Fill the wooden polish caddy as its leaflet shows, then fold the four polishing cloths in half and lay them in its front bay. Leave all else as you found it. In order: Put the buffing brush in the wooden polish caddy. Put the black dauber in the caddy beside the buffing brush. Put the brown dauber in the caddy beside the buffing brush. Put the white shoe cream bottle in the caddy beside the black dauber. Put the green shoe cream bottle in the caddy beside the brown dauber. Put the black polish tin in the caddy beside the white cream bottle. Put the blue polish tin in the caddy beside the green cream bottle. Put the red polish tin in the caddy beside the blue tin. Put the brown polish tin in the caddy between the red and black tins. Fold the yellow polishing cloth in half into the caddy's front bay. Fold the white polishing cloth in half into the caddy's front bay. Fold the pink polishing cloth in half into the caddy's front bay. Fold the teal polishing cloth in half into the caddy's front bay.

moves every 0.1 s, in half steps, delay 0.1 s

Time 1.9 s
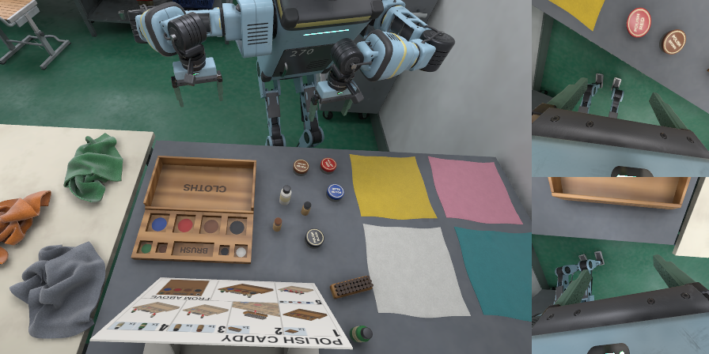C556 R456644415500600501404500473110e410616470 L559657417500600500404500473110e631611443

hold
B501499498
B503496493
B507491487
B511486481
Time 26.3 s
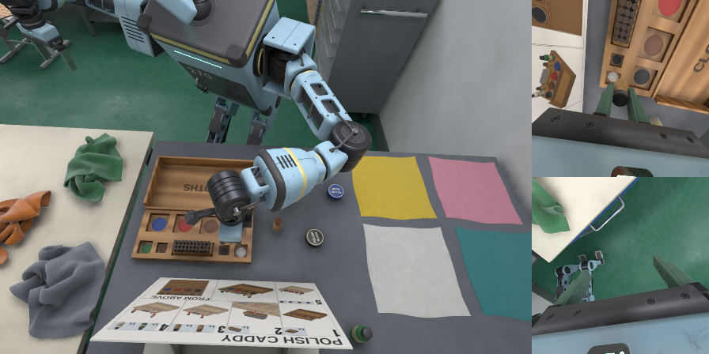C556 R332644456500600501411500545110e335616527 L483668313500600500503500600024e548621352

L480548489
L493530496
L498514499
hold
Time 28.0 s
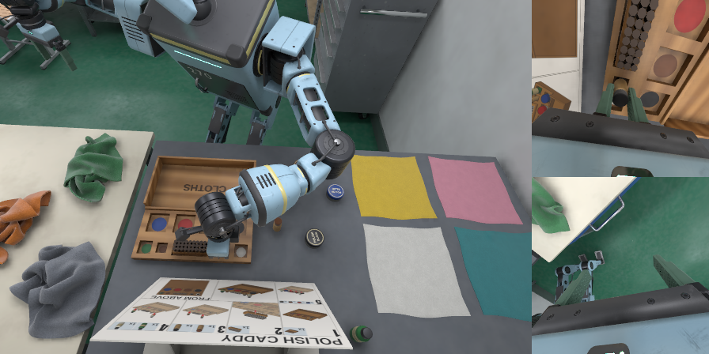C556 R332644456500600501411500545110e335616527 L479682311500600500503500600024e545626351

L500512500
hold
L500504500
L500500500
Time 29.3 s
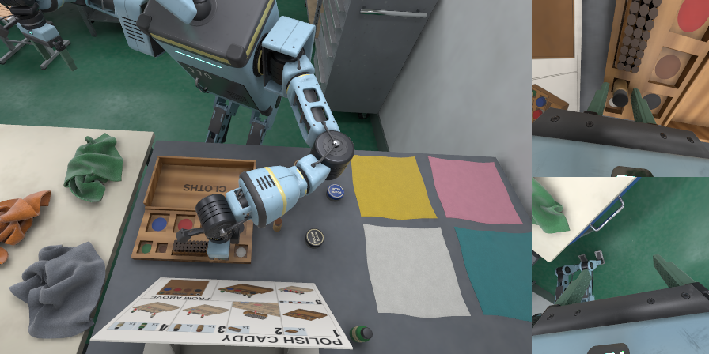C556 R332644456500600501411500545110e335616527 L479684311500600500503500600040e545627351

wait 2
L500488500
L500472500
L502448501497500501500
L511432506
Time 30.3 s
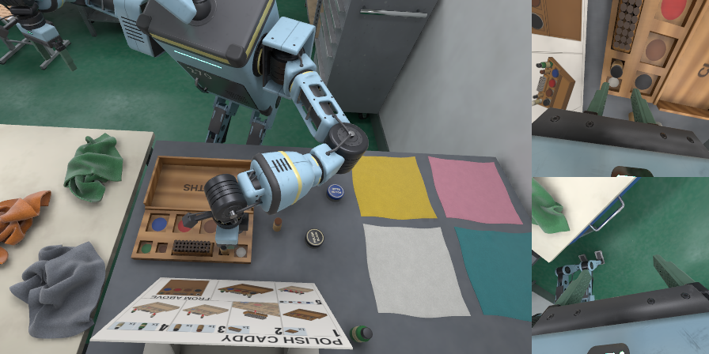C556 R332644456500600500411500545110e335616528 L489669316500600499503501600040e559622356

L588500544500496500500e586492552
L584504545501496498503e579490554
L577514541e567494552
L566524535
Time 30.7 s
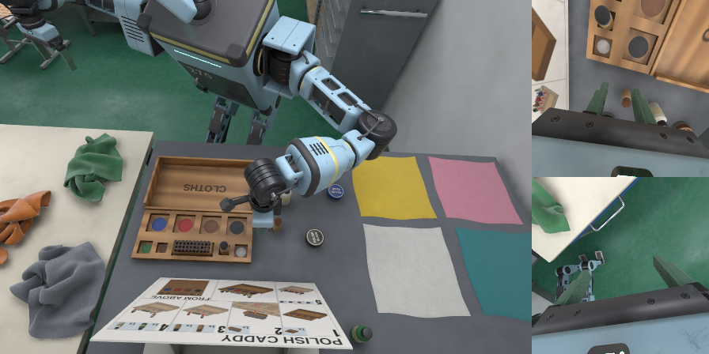C556 R332644456500600501411500545110e335616527 L508670326500600499500501600043e576621368

L545526522
L525524513
L509512505
L502504501
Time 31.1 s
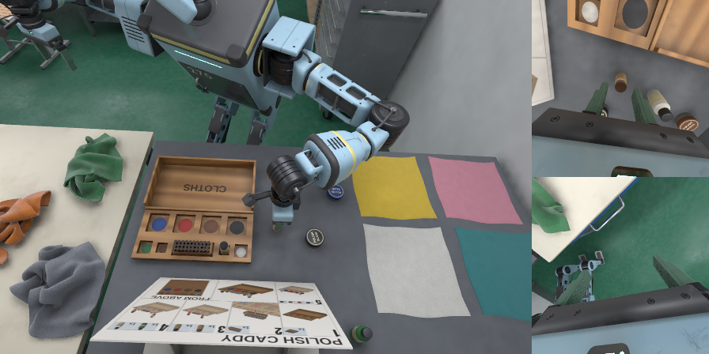C556 R332644456500600500411500545110e335616528 L517675331500600500500500600043e582621373

hold
hold
L500506500
L500512500
L500522500
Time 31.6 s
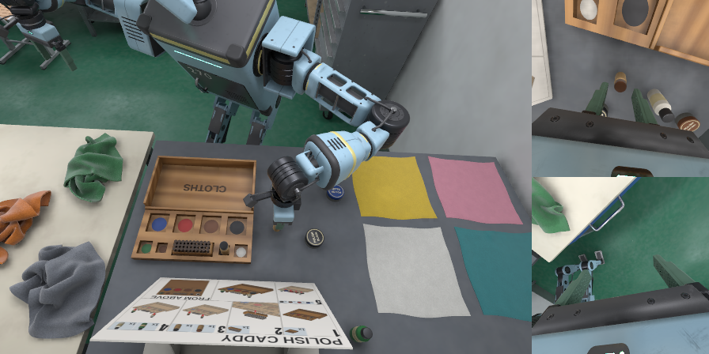C556 R332644456500600501411500545110e335616528 L517676331500600500500500600043e581621373

L500530500500500500497
L500536500
L498536499
L501526498
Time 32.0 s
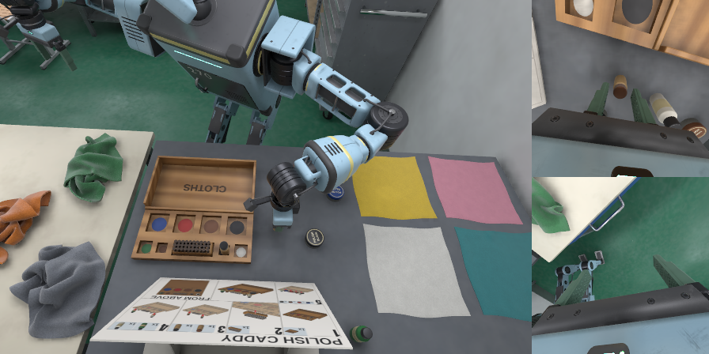C556 R332644456500600501411500545110e335616527 L517683331500600500500500600040e581623373

L500514500
L500506500
hold
hold
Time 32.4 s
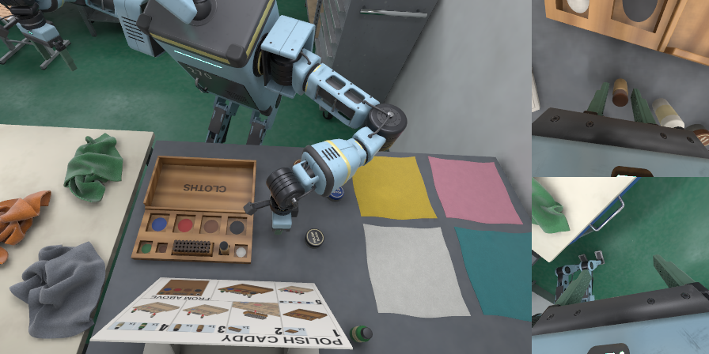C556 R332644456500600501411500545110e335616527 L517686330500600500500500600040e581623373

hold
L500500500500500500496
hold
L500500500500500500496
hold
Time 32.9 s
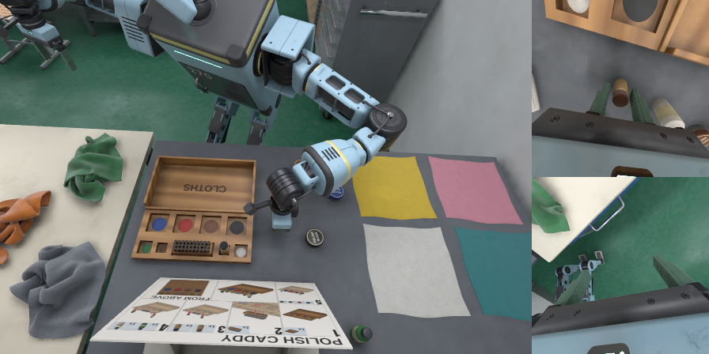C556 R332644456500600501411500545110e335616527 L517686330500600500500500600033e581623373

L500500500500500500496
hold
L500500500500500500496
hold
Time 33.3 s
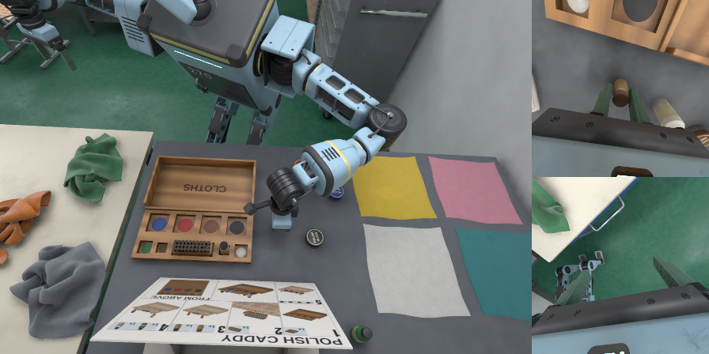C556 R332644456500600501411500545110e335616527 L517686330500600500500500600025e581623373

L500500500500500500496
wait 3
L500498500500500500496
hold
L500500500
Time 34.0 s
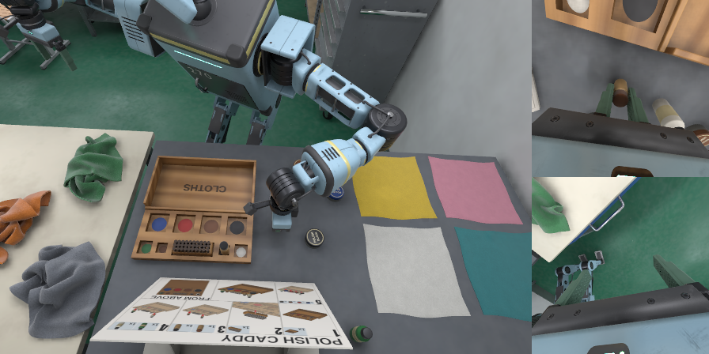C556 R332644456500600501411500545110e335616527 L517686330500600500500500600024e581623373

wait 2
L500488500
L500474500
L499450502
L496432501
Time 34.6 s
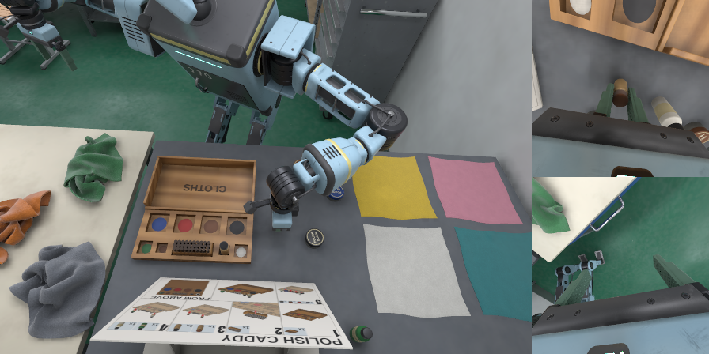C556 R332644456500600501411500545110e335616527 L517682330500600500500500600024e581622373

L477428494
L453438490
L429462485500500500500e448490453
L415488482
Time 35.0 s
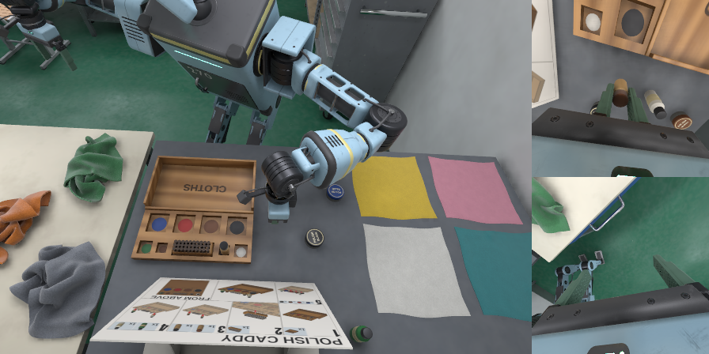C556 R332644456500600501411500545110e335616527 L510667329500600500500500600024e574620366

L410498480
L408500480
L408500480500502500500
L410500480
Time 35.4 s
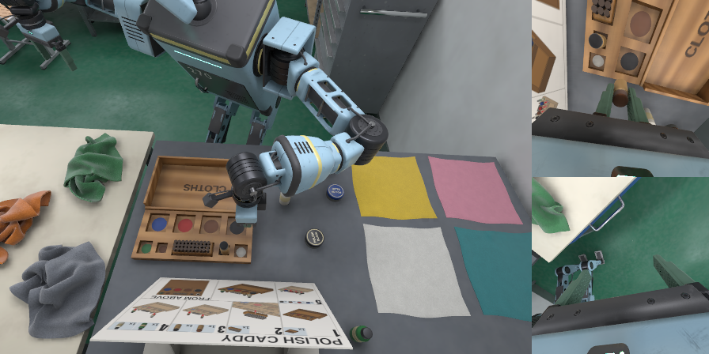C556 R332644456500600501411500545110e335616527 L490667325500600500500500600024e557621355

L409500482
L409500482e417492472
L410500480499502502500
L408498480
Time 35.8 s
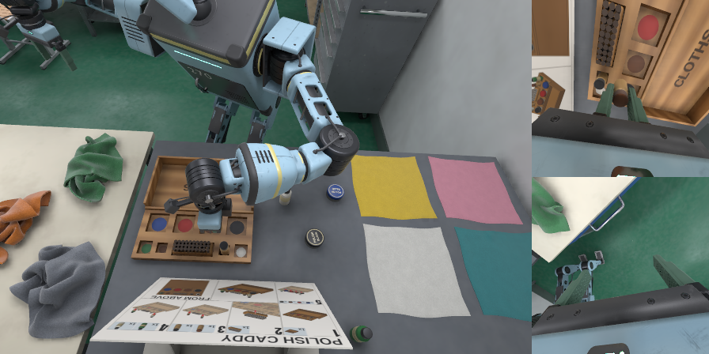C556 R332644456500600501411500545110e335616527 L470667321500600500501500600024e538620349

L407500481
L410500480
L410502480497502501500
L413508481
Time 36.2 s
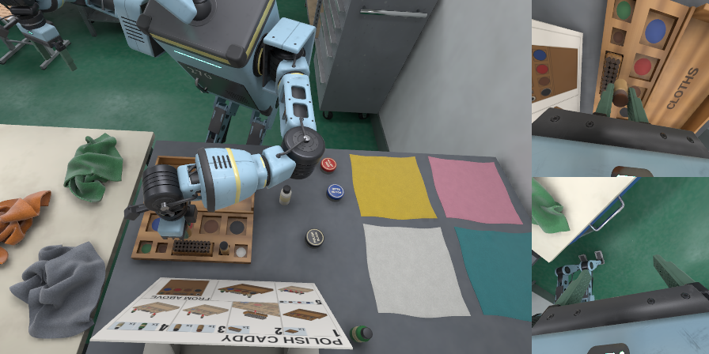C556 R332644456500600501411500545110e335616527 L449667316500600500502500600024e517620347

L430528483
L453546484
L475546487
L492532493500500500500
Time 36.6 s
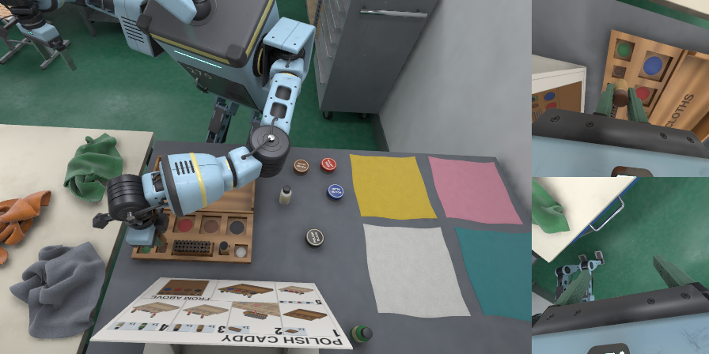C556 R332644456500600501411500545110e335616527 L436674313500600500503500600024e504623349

L499516497
hold
hold
hold
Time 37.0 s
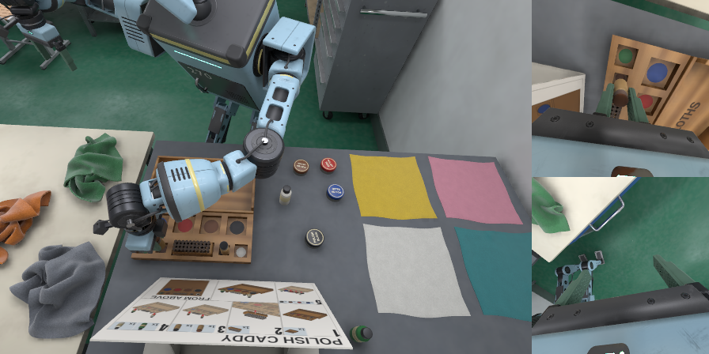C556 R332644456500600501411500545110e335616527 L435677312500600500503500600024e503624350

L500502500
L500506500
L498510499
L498512499
L500510500
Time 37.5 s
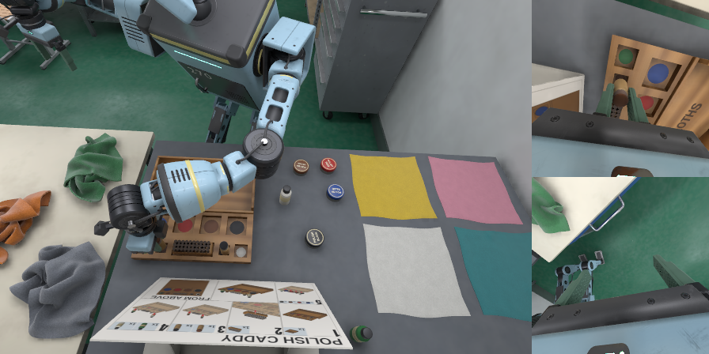C556 R332644456500600501411500545110e335616527 L435679312500600500503500600024e503625350

L501510498e500498500
L501510498
L500510500
L500512500
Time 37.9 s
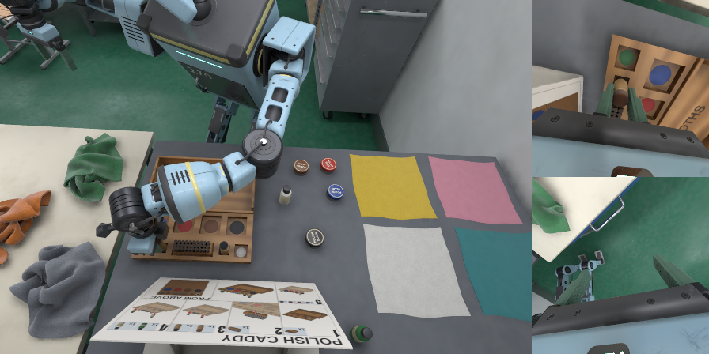C556 R332644456500600500411500545110e335616528 L435681312500600500503500600024e503626350

L500510500
L500510500
L500512500
L500510500
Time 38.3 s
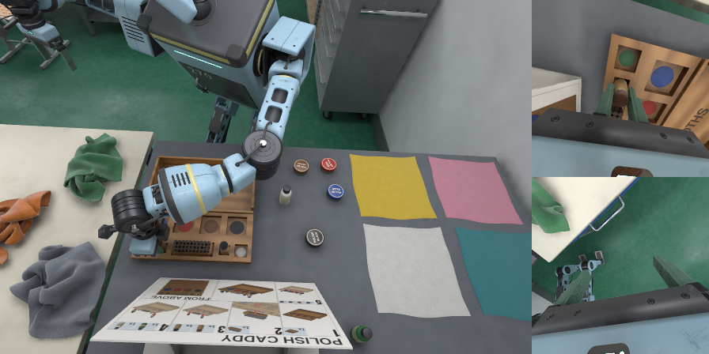C556 R332644456500600501411500545110e335616528 L435683312500600500503500600024e503627350

hold
hold
L500500500500500500516
hold
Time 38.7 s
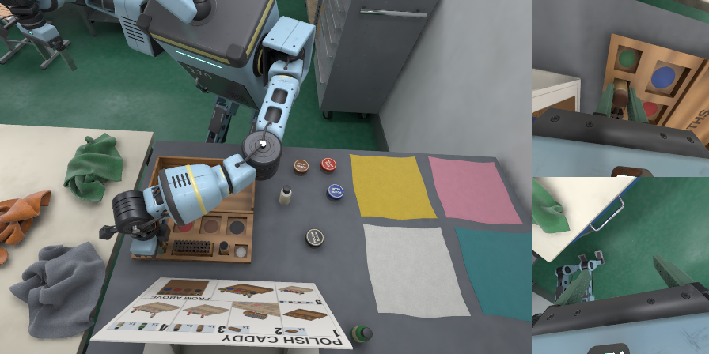C556 R332644456500600501411500545110e335616528 L435684312500600500503500600032e503627350

hold
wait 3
L500490500
L500474500
L500450500
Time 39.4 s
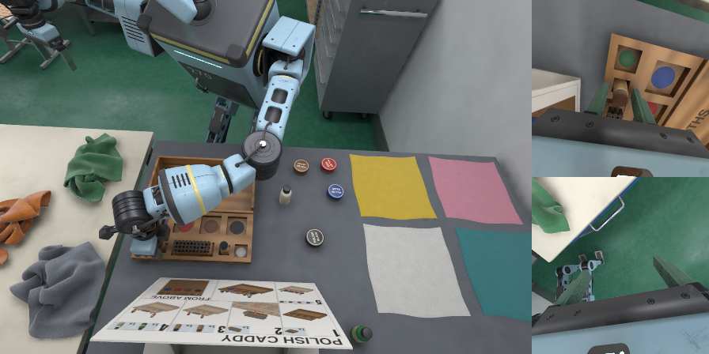C556 R332644456500600501411500545110e335616528 L435682312500600500503500600040e503626350

L505432504
L525434513
L549450523500500500503e563474487
L570472532500498500500
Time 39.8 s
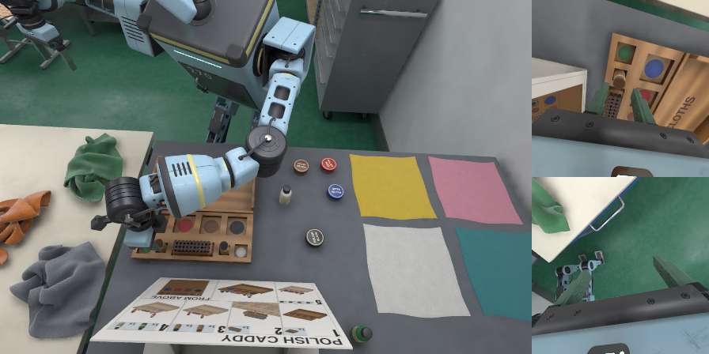C556 R332644456500600500411500545110e335616527 L439669314500600500503500600040e510620348

L580488537
L583496541501498498500
L583496541503496499503
L583496541
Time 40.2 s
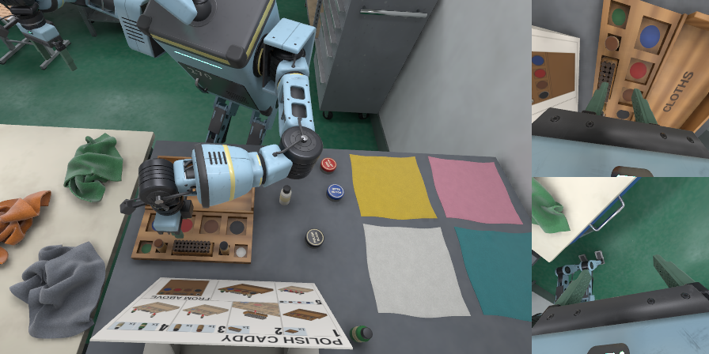C556 R332644456500600500411500545110e335616527 L456666322500600499501501600046e531621348

L584496539500498500500
L584498539500498500500e587496523
L583498541503498499503e585492529
L582496540503498499500
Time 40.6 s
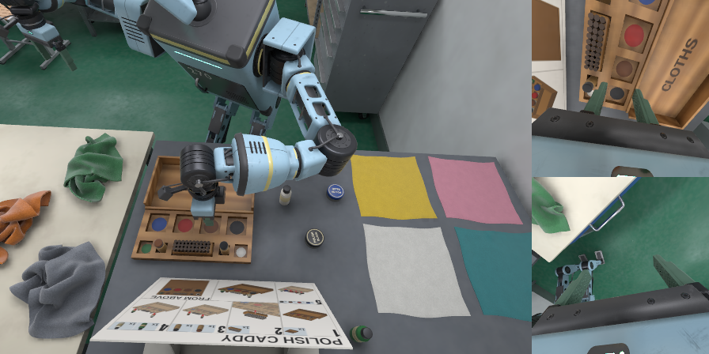C556 R332644456500600500411500545110e335616528 L475665331500600499499501600049e551620353

L584496539
L584496539500496500500
L583496541500496500503
L582496540
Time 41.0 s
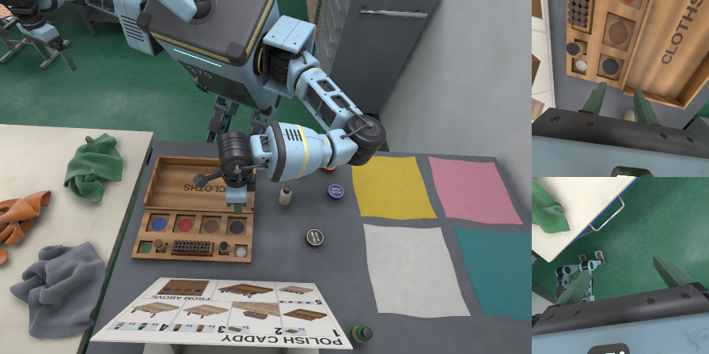C556 R332644456500600500411500545110e336615528 L493664339500600499497501600052e569620362

L582496538503498499500
L584494539
L580498537500498500500
L575512536
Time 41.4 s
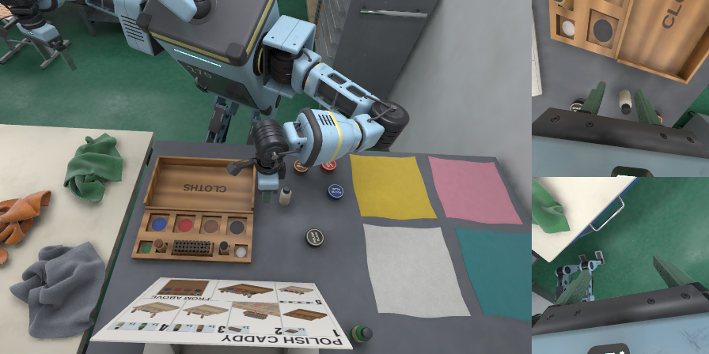C556 R332644456500600500411500545110e336615528 L511663348500600499496501600052e585618377

L564524530503498499503
L544524521
L523520512
L511512504
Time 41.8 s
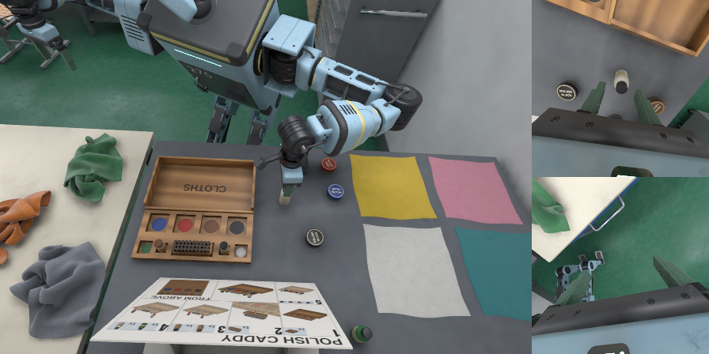C556 R332644456500600500411500545110e336615528 L523668354500600500494500600052e593617388

L504504501
hold
hold
hold
